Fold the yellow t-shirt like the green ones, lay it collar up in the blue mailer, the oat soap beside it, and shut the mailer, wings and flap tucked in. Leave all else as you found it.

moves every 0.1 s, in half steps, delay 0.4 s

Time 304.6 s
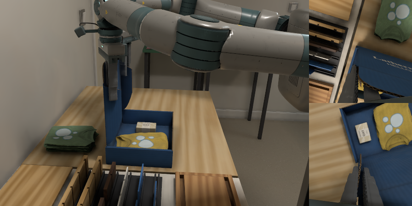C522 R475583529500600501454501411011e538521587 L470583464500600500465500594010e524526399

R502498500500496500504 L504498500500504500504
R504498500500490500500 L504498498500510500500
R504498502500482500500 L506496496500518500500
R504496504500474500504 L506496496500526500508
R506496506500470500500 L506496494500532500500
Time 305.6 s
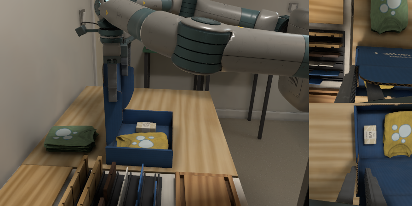C522 R476583531500600500477500403019e538521589 L471583462500600499490501599018e524527397

R504496506500474500500 L508496493500528500500
R504496504500480500500 L506496496500520500500
hold
hold
hold
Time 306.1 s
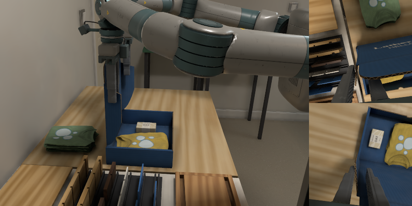C522 R477583533500600500502500400025e539522591 L472583460500600500515500599025e525528395

hold
hold
R504498500500502500497 L504498500500500500497
R506498500 L506500500500498500500
R508498497500506500497 L508500501500494502497
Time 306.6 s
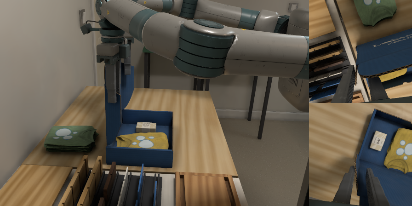C522 R477583533500600500511500401025e539522591 L472582460500600500524500597025e525528394

R510500497500510500500 L510500501500490502500
R510500495500512500497 L510500503500488500497
R512500495500512500500 L512500503500488500500
R512500495500512500497 L512500503500488500497
R512500495500514500500 L512500503500486500500
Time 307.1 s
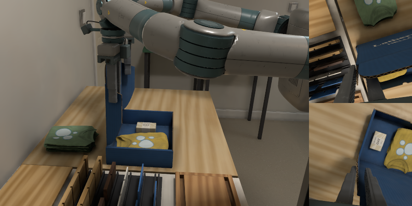C522 R478583533500600500509500400019e539522591 L473583460500600500522500598020e525528394

R512498495500512500497 L512498503500488500497
R510498495500510500500 L510498503500490500500
R508498495498508500497 L508498503500492500497
R506498496498508500500 L506498504502490500500
R503498492500512500500 L505498508502488500500
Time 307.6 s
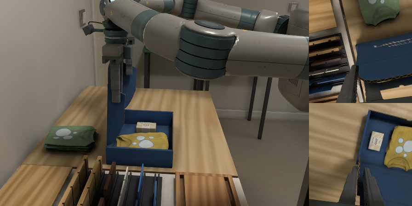C522 R479583532500600500500500400011e540522592 L474583460500600500513500599011e525528393

R503498490500518500500 L505498510502482500500
R501498486500526500500 L503498514500474500500e497494514
R501498484500532500500 L503498516500468500500
R499498482500536500500 L501498518500464500500
R499498482500538500500 L501498518500464500500
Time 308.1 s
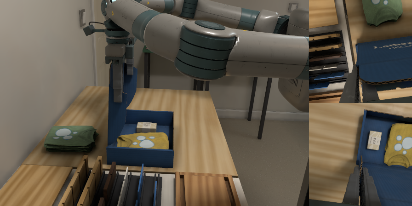C522 R480583532500600500493500400006e540522592 L475583461500600500505500600007e526528393

R499498480500538500500 L499498518500462500500
R499498480500538502500 L499498520500462500497
R497498478500538502500 L499498520500462500500
R504498500500488500500 L504498500500512500500
L506498498500526500505
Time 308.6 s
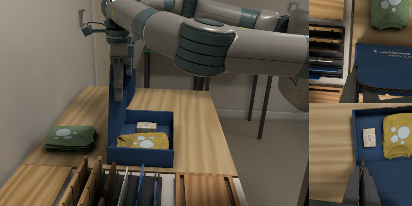C522 R479583530500600500469500405007e539521591 L475583463500600500482500598008e525527394

hold
L504498500498512500497
L504498502
L504498504500502500505
hold
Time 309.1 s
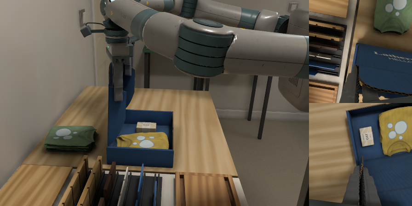C522 R479583530500600500464500407006e539521590 L475583463500600500476500597007e525528395

hold
hold
hold
R502498498500494500504 L502498502498506502500
R502498500500490500508 L502498500498510502507
R502498504500480500500 L502498498500520500500
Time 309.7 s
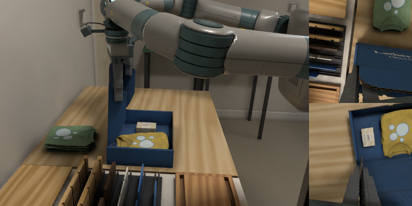C522 R479583530500600501466501406006e539521590 L475583463500600500478500598007e525528394

R502496506498472500506 L502496496500528500513
R503496508498466500500 L504496494500536500500
R505496510498462500505 L503496492500538500519
R505496510500460500500 L503496490500540500500
R505496510500460500506 L501496490500540500505e500498500
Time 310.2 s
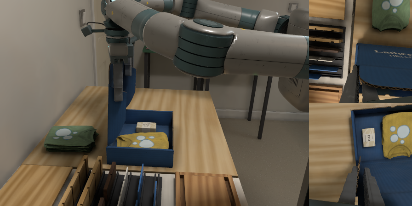C522 R479583530500600501473501404020e539521590 L475583462500600500485500599007e525528395

R503496510500460500500 L501496490500540500500
R503496510500462500500 L501496490500538500500
R503496508500470500500 L501496492500530500500
R502496506500478500500 L502496494500522500500
hold
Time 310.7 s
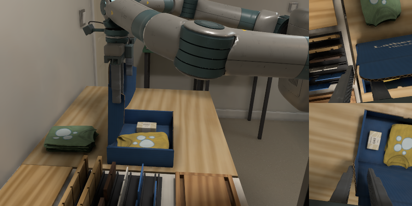C522 R480583532500600500499500400031e540522592 L475583461500600500512500599031e525528393

L502498498500506500503
hold
hold
L504498500
hold
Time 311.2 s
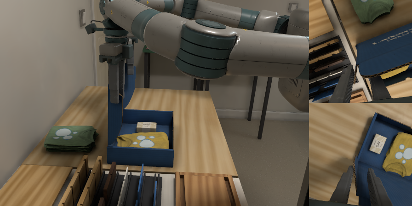C522 R480582534500600500517500401031e540523593 L475582459500600500530500596032e526528392

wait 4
R502494500 L502494500
R502488500 L502490500
R502476500 L502484500
R504464500 L504478500
R504454500 L504472498
R504448500 L504466498
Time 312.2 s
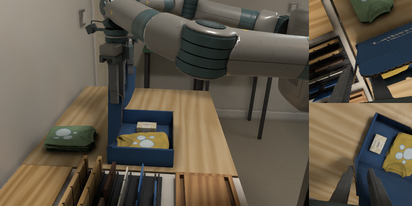C522 R479582534500600500517500401031e540523593 L475582459500600500530500595034e526528392

R502444500 L502464498
R502440500500498500500 L502464500
R502444496500492500500 L502464500
R504448494500484500500 L502464498
R505452488500474500500 L504464498
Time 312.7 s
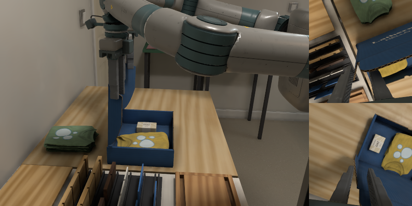C522 R480576534500600500517500401031e540519592 L475578459500600500530500595034e526526392

R507456483500464500500 L504466496502498500497
R507460481500458500500 L503476492506496500500
R507460480500456500500 L501484486510494499497
R507460480500454500500 L501492484512492499500
R507460480500454500500e498472476 L501496482514492497497e510508473
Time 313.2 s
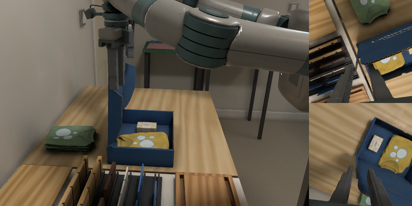C522 R480565533500600500524500403031e541514590 L475571459500600500530500595034e526522393

R507462480500454500500e500468476 L503498482516492497500
R507462480500456500500e502464474 L503498482516492497497
R504464476500456500500e498474470 L503498484516492497500
R502470472500454500500e494482464 L503498482516490497500
R493478462500454500500 L501498482516490497500
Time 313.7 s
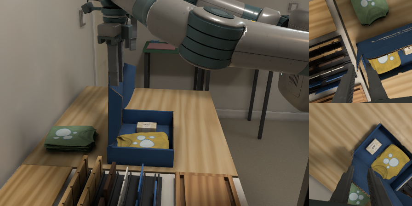C522 R480557529500600500553499415031e540510586 L475568457501600506526494596025e528522389

R487488455500456500500 L501498482516490497497
R482494447500456500500 L501496484514492497500
R482496445500456502500 L503496482514492497497
R482498445500456502500 L503496484516492497500
R482496445500456502500 L503498484516492497497
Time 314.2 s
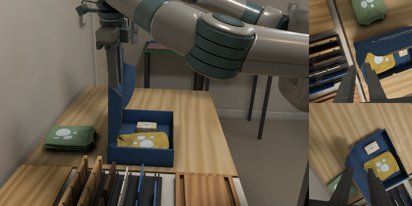C522 R480551524501600500577499436031e540504581 L475568453502598517520483596022e530525382

R482496445500456500500 L501498482516490499500
R480496445500456500500 L501498484514492499497
R483496449500460500500 L503498484514492497500
R485496455500464500500 L503498488512494497500
R490498467498472502500 L501496490510494497500
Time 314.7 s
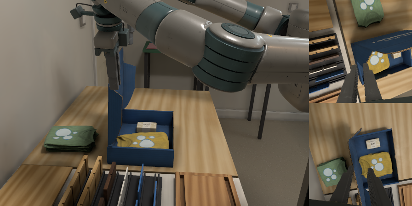C522 R476550512500600500593500463031e536504569 L474568449503596528514472595013e533528376

R493498478498480502500 L502496496
R497498490 L502496500504498500500
hold
hold
hold
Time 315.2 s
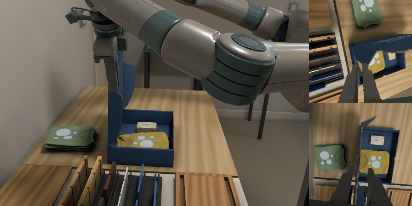C522 R472549502501600500599499490031e534505556 L474568446503593537508463593010e536531370

R504502498500500504500
R504506494500500506500
R502516496 L504498502
R502524498500500504497
R500534502
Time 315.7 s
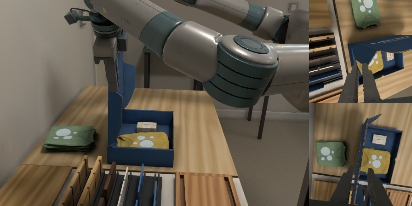C522 R471549501500600499600500494031e534505555 L474568445503592539507461592010e536532369

R500538502500500500497
R502540504
R502540502500500500497
R502538502
R504536502500500500497
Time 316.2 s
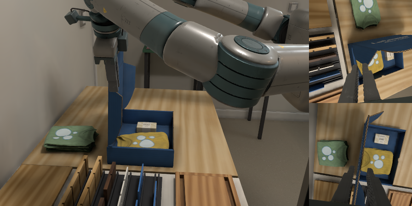C522 R471553499497600500600503494028e534506556 L474568445503592539507461592010e536532369

R504528502
R502518502500500500497
R502508502
R502502502498500500497
hold
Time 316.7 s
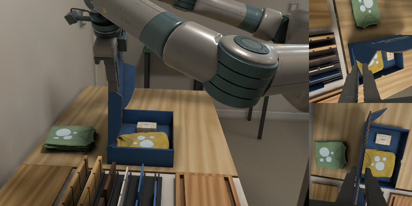C522 R471562499497600500600503494019e532511558 L474568445503592539507461592010e536532369

R504498502500500500497
hold
R504498502500500502497
hold
R502498504500500500504
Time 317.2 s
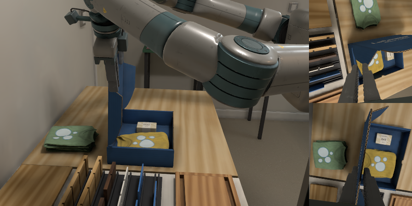C522 R471564499498600500600502494013e532512559 L474568445503592539507461592010e536532369

R502498504
hold
hold
R504498502500500502497
R504498502500500506500
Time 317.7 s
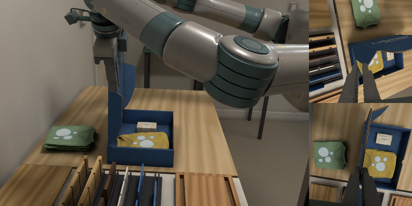C522 R471564499497600500600503494007e532512559 L474568445503592539507461592010e536532369

R506498502501500514500
R506498502501500522505
R508498503502500528500
R508498503504500532500
R508498503504500532500
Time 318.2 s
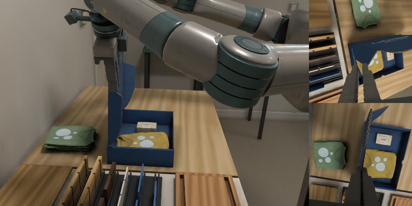C522 R471564499497600500600503494002e532512559 L474568445503592539507461592010e536532369

R508500501504500532500
R508500501504500532500
R508500501504500532500
R508500501504500534500
R506502502504500534500
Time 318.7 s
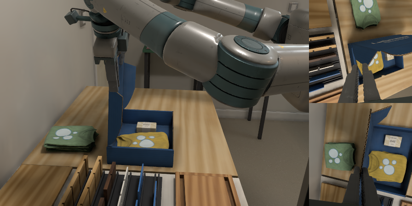C522 R472564499478598502597522494006e534510568 L474568445503592539507461592010e536532369

R506502502504500534500
R506502502504502534500
R506504502504502534500
R506504502504502534500
R504504502504502534500e500500502
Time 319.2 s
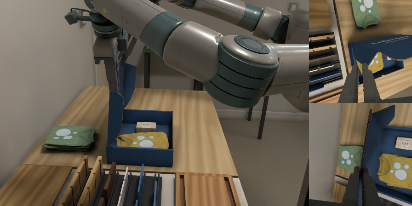C522 R473564499457590505590543495007e536508574 L474568445503592539507461592010e536532369

R504504502504502534500
R504506502504502534500
R504506502504502534500
R504506502504502534500
R504506502504502534500
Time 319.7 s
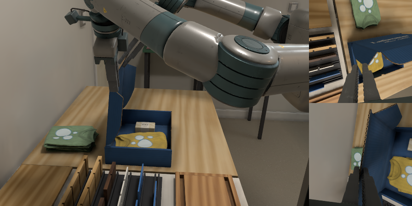C522 R474565499438578508578562495007e537508576 L474568445503592539507461592010e536532369

R504506502504502534500
R504506502504502534500
R502506502504502534500
R502506502504502534500
R502506502504502534500e488518469
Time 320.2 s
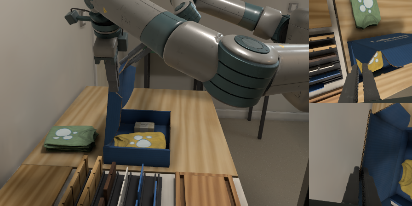C522 R475566499422562510562579496007e537509575 L474568445503592539507461592010e536532369

R502506502502504534500e488512465
R502506502502504534500e489502455
R502506502502504534500e489502451 L502498502
R502506502504504534500e490496443
R502504502504504534500e490500441
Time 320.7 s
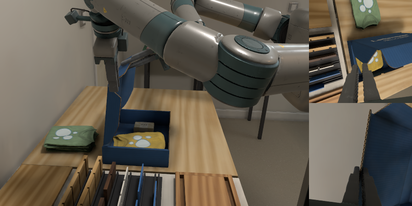C522 R476567499410542512542591497007e534512571 L474568445503592539507461592010e536532369

R502504502502504534500e490502439
R502504502502502534500e492506434
R500504502502502534500e493506428
R500504502502504534500e495502420
R500504502502504534500e496502414
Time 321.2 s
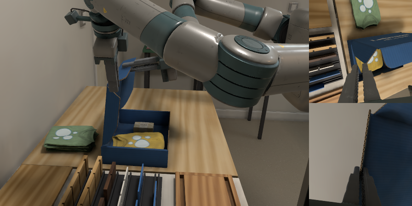C522 R476568499403520515520598498006e533512562 L474568445503592539507461592010e536532369

R502502502502504530500e498502418
R502500502502502524500e501502432
R504500502499502516500
hold
hold
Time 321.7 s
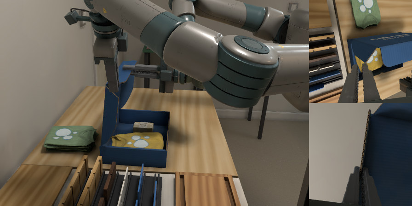C522 R476569499401497517497600500006e531512547 L474568445503592539507461592010e536532369

hold
R502496502
hold
hold
hold
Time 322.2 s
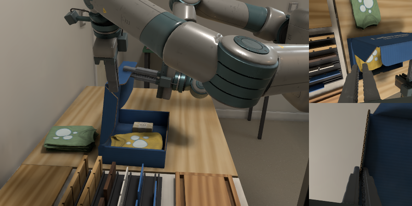C522 R476570499403486518486599501007e532512538 L474568445503592539507461592010e536532369

hold
R500496504
hold
hold
R502496504
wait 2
R502496502500498500503e503490492
R504496502500498496510e507478489
R506492502499496490500e513456489
R508490503499496482520e520440495
